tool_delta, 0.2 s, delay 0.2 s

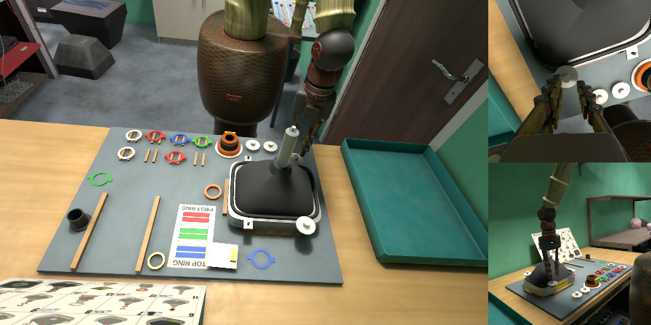R 206 504 521, 0 100 0, -96 0 30, 26. Base. Camera 1400, 8 75 66, 99 -10 0

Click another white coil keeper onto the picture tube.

R453550507500500500500
